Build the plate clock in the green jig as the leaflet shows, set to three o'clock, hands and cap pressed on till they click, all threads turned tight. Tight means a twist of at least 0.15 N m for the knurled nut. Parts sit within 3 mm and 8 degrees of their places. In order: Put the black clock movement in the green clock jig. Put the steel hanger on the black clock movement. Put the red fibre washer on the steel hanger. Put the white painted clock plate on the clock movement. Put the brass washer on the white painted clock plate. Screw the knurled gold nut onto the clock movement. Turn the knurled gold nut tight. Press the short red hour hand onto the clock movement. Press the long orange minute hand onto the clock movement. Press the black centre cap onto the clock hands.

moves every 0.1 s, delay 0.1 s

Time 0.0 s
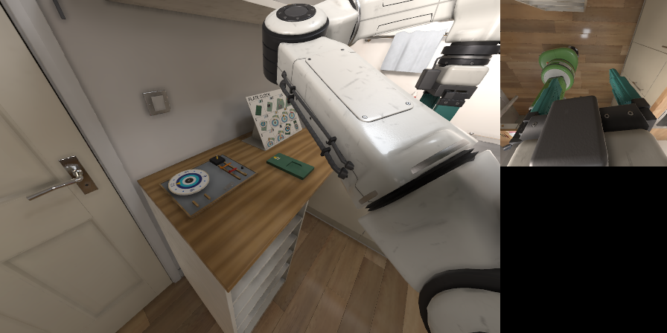C534 R596537342500600500551500586094e516497337 E441535

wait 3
Re499498501
Re499496502
Re499495502
R500501500e499494502
Re498493502
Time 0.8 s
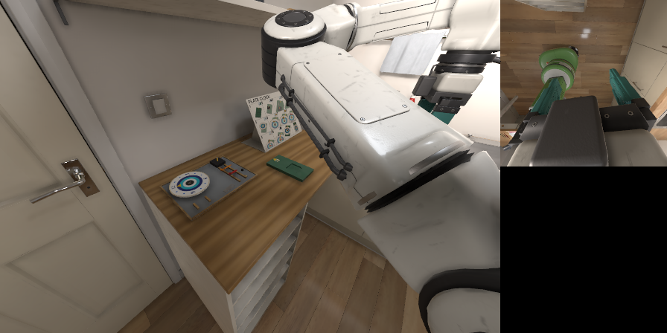C534 R596541342500600500551500586094e515499338 E441535

Re498492503
Re498492503
Re498491503
Re498491503
Re498490503
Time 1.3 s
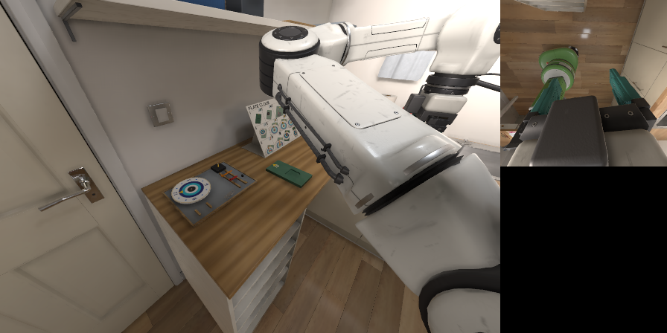C534 R596549342500600500551500586094e514503339 E441535

Re499490503
Re499491503
Re499491503
Re499491503
Re499490503
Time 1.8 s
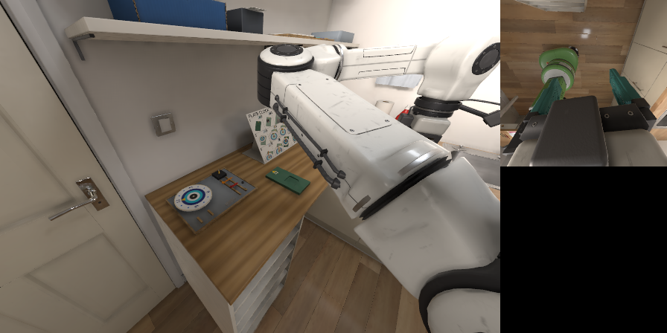C534 R596561342500600500551500586094e514510341 E441535

Re499490503
Re499489503
Re500489502
Re500490502
Re500492502
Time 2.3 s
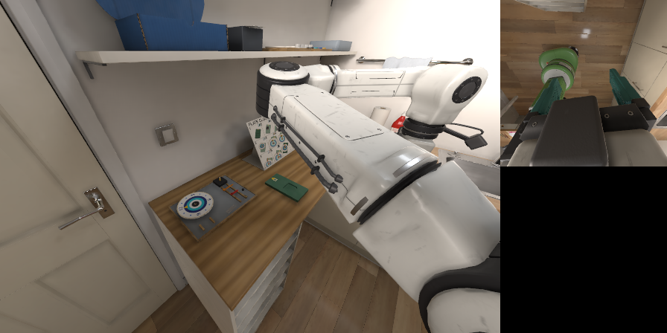C534 R596573342500600500551500586094e513516342 E441535

Re500493502
R500499499
Re500495501
hold
hold
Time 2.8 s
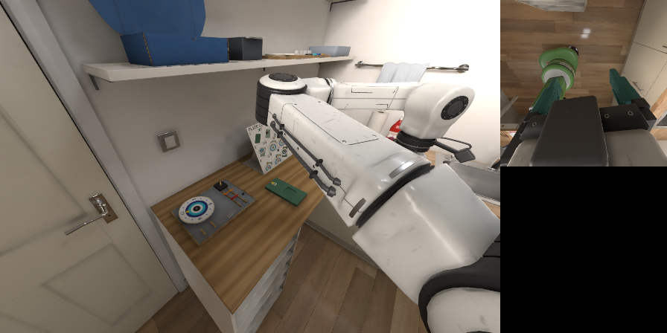C534 R596580342500600500551500586094e513521343 E441535

R500500500
hold
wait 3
R501499500
R503499499500501499500
R505498498500501498500
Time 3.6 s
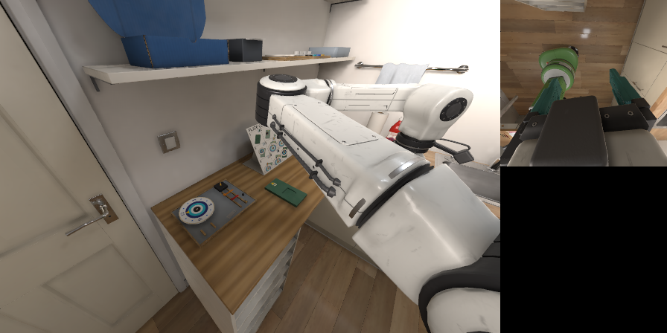C534 R596580342500600500551500586094e514520343 E441535

R507498497500501497500
R509497496500502497500
R511496495500503496500e505510503
R513496495500503495500e504513503
R514496494499503495500e505513503
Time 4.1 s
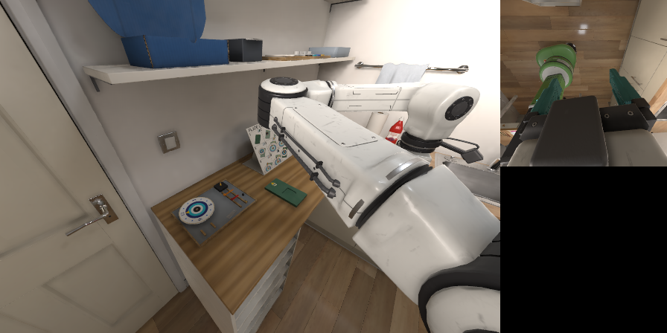C534 R600580340505600500554497584094e515523344 E441535

R516494493499503494500e506514503
R518493493500503493500e506514503
R519493492500504492500e505517503
R520491491499504491500e508518503
R521489491499504491500
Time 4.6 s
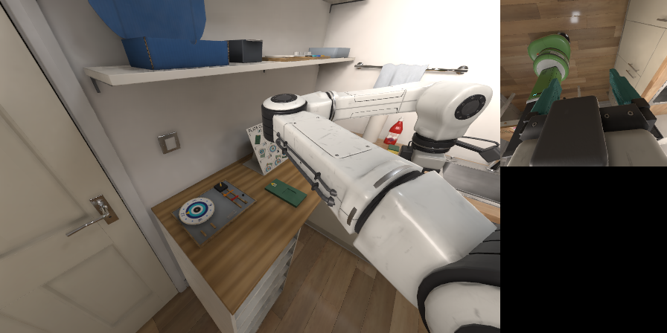C534 R609577336517599498558491581094e518531345 E441535

R522489490499504490500e509521502
R522487490499504489500e510528502
R521487490499503489500e511528501
R521485489499503488500e512526500
R522483489499503487500e512525499
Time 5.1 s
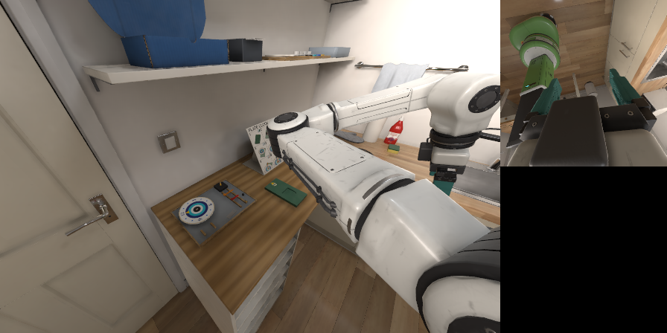C534 R620570331534594494562482577094e523542346 E441535

R521484490498503487500e513529498
R519481491498502487500e514530497
R518481492498501486500e514531495
R517480493497501485500e513531494
R515480494497501485500e515533492
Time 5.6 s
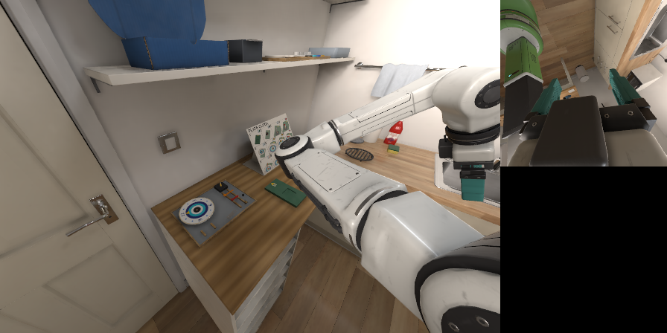C534 R630562327553584490560471575094e530558345 E441535

R513480495497500485500e516534490
R511481497496498485500e516536487
R509482500495497485500e516536485
R506483502495497486500e516535484
R504485504494496486500e516535481
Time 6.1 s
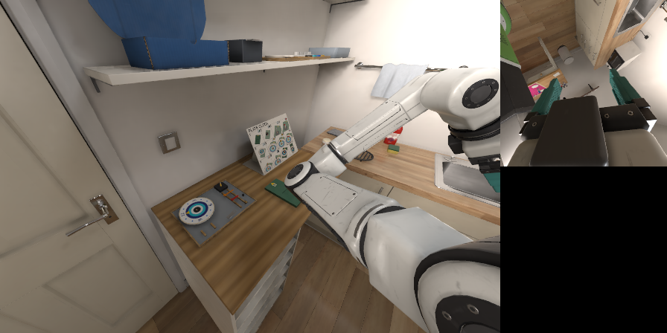C534 R637551324576563486548460578094e538575339 E441535

R501488507493494486500e515536478
R499491510493493487500e515536475
R497495512493493488500e515535473
R494500513492492488500e513535469
R491505515491491489500e511535467
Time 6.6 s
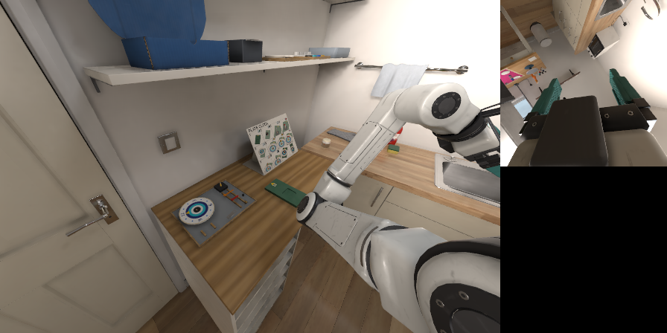C534 R637545329590541488530461587094e546594327 E441535

R489510517490489491500e511532464
R487515518490489492500e509531462
R484522518490488494500e507529459
R481528519489487495500e505528456
R478535519488485497500e503526454
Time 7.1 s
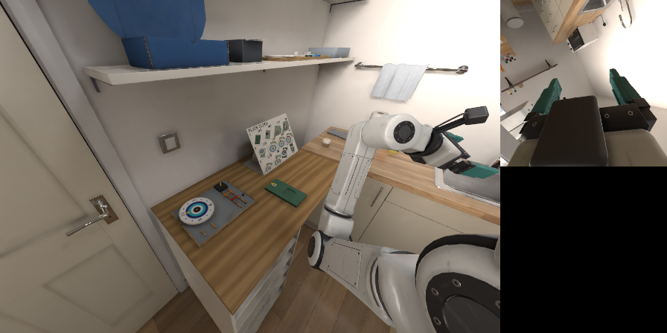C534 R631552338597525500506475597094e551611308 E441535

R474543521488483500500e500523452
R468550525489479504500e498519453
R461553531490476509500e496514459
R453552538492472513500e496509470
R445546545494469517500e498505483
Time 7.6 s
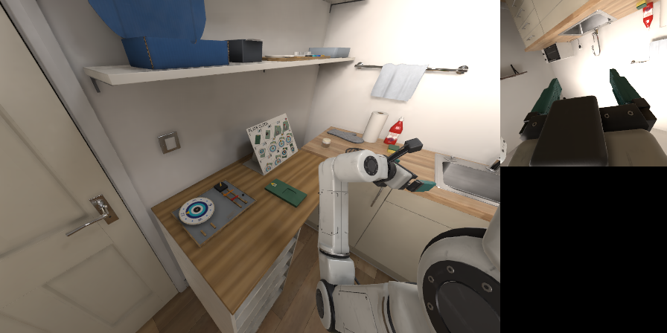C534 R615576351591530528473494596094e551622284 E441535

R439537547496468518500e500502495
R435526546497468518500e502499503
R431518543497468516500e505497509
R428511538497468515500e507496512
R425508530496467513500e508496512
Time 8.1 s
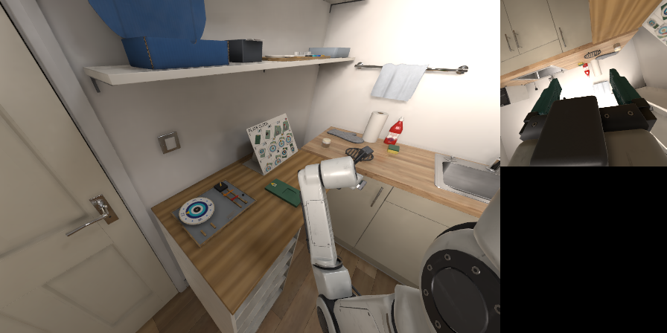C534 R583594374550556566427485567094e551623280 E441535

R422506521495466512500e509496512
R421505512494466511500e510496512
R420505503494466509500e510495511
R421506492493466507500e511495510
R424507482492465506500e512495509
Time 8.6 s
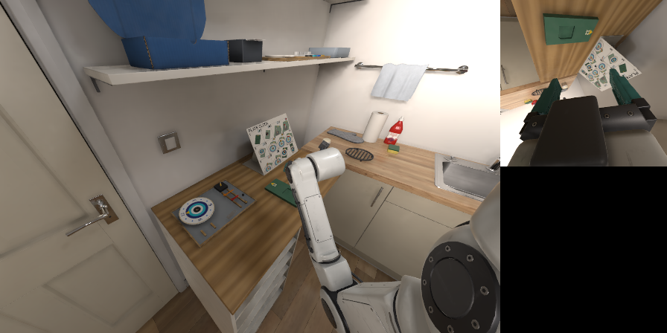C534 R541599384493568573406472517094e555621286 E441535

R428508472491465505500e513495509
R433509463490465505500e513495508
R439510454489466503500e514495508
R446512446489466502500e514495507
R454513440488466502500e515495506
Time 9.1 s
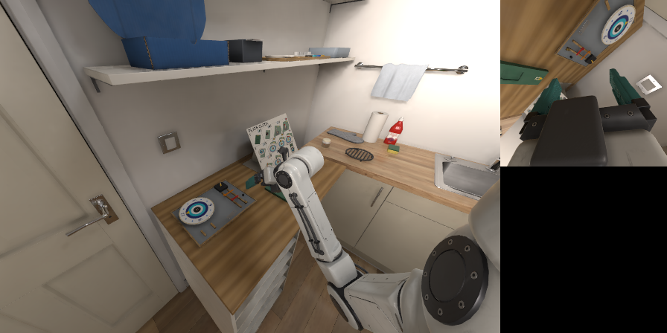C534 R503604368450576541414462465094e561619289 E441535

R463513434487466501500e515495505
R473512430486467500500e516494505
R481511426485468499500e516494505
R489510425484469498500e517493507
R497511423482470496500e518491509
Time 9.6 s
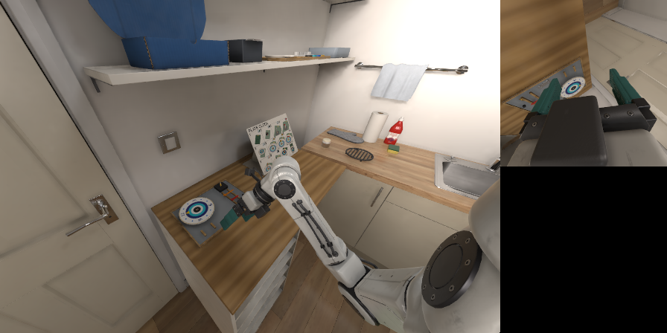C534 R484611332440579488447449433094e568617291 E441535

R506511422479473492500e520488514
R513512428478479485500e521482523
R515515446481490478500e518476533
R512517470487500473500e511473539
R507517489494508472500e503472541
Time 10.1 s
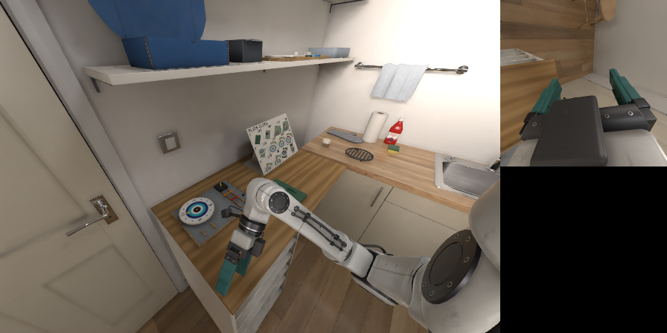C534 R487618294469574440461433437094e577610300 E441535

R501515502500512474500e496472540
R497514508504514476500e491472538
R494512511507514479500e488472536
R492511513508515481500e485472533
R490509514509515483500e482473531
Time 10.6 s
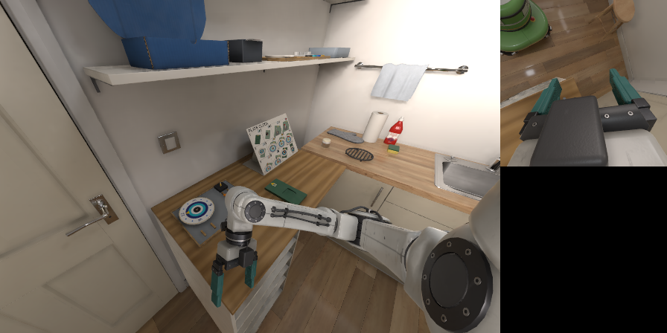C534 R487626294493582443423459450094e575595320 E441535

R488507514510515485500e480473528
R487505514510514488500e479473526
R486504514510514489500e478473524
R484503513510514491500e476474521
R483501513511513492500e476474519
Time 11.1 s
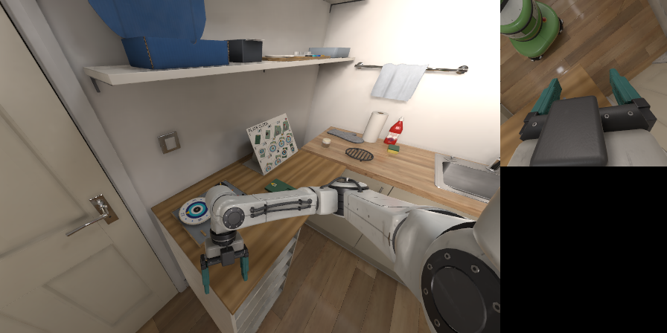C534 R481630301503591458405489470094e564581335 E441535

R483499512510513494500e476475516
R482498512510513495500e476476514
R482497511510512496500e476476512
R482497509509511497500e477478510
R482496509508510499500e478478508
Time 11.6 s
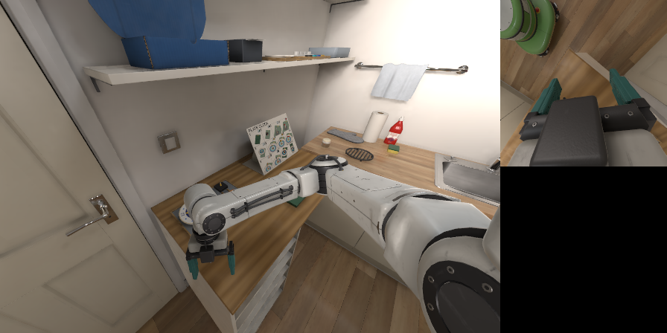C534 R471630307506597475400505493094e551568343 E441535

R481495508508509499500e479479507
R482494507508509500500e480481505
R482494505507509500500e480485503
R484494505506508501500e482486502
R484494504506507501500e483485502
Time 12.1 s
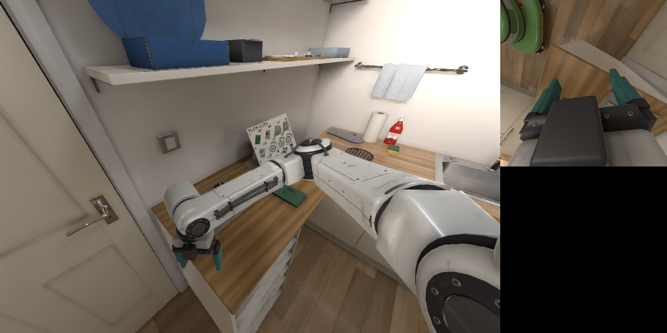C534 R462628311505599488401506511094e539557346 E441535

R486494504505506501500e486485502
R487494503504505501500e486487501
R488495502504505502500e488490500
R489495501504504502500e490491500
R491496501503503501500e491491500
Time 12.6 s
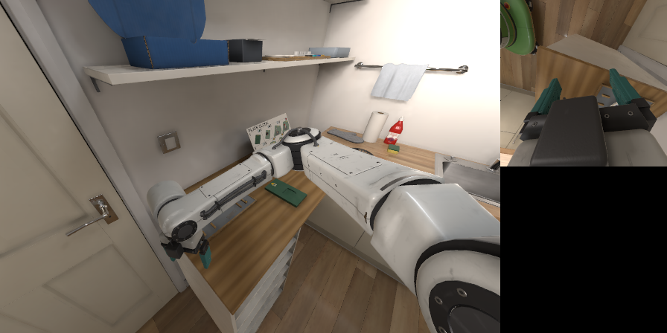C534 R454625313502600496403503523094e532550347 E441535

R493497501502503501500e493493500
R495497501
R497498500501502501500
R498498500
hold
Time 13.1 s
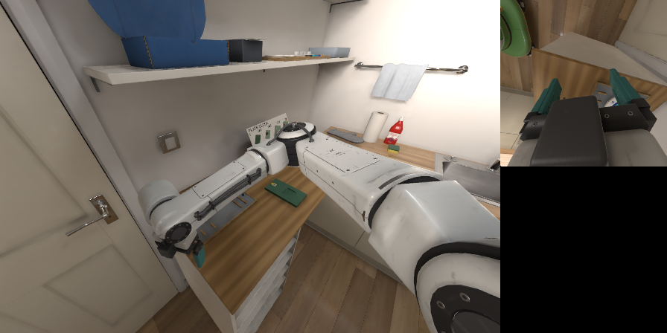C534 R450623314500600500404500527094e528547347 E441535

hold
hold
B502497496
B507489486
B513479473
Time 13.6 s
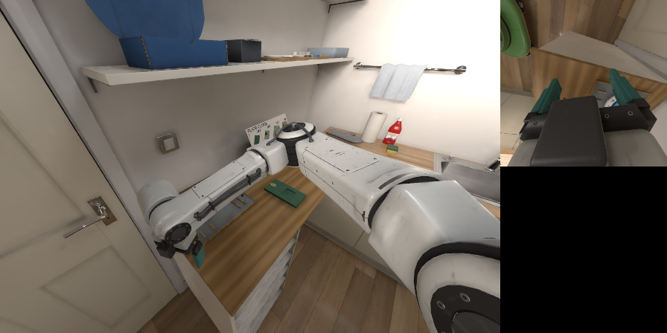C534 R450623314500600500404500528094e527547346 E441535

B519469461
B524461451
B527454442
B529449436
B531447433
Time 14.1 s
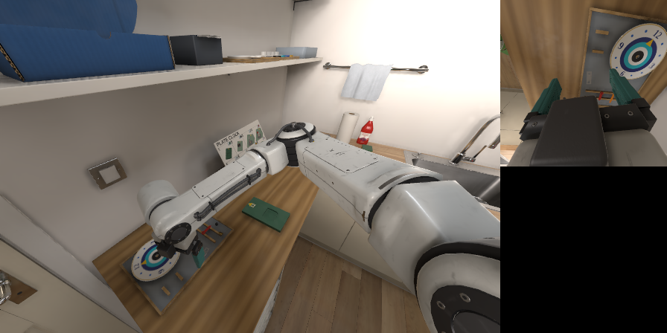C534 R450623314500600500404500528094e525547342 E441535

B531447433
B529450437
B527455444
B523463453
B517472464
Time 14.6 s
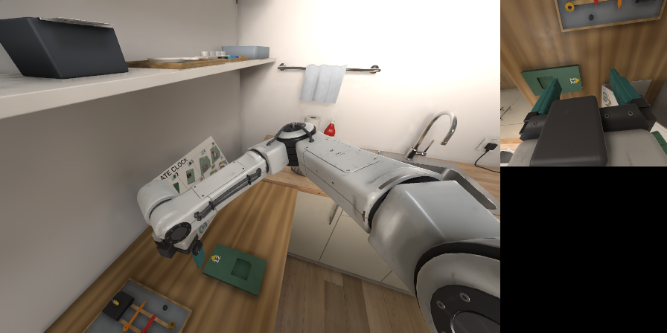C534 R450623314500600500404500528094e526547343 E441535

B511482477
hold
hold
hold
hold
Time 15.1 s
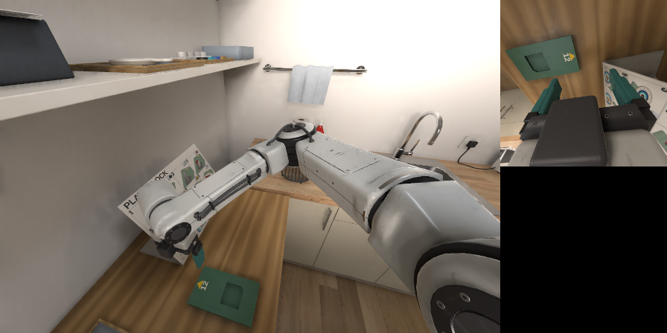C534 R450623314500600500404500528094e528547347 E441535

hold
hold
R500500500
hold
hold
hold
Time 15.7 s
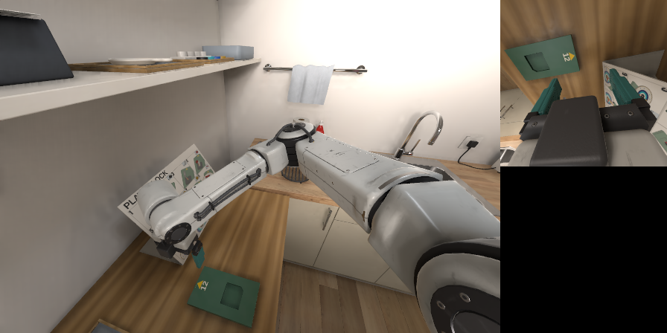C534 R450623314500600500404500528094e528547347 E441535

hold
E510506
E534520
E567540
E600559
E622573
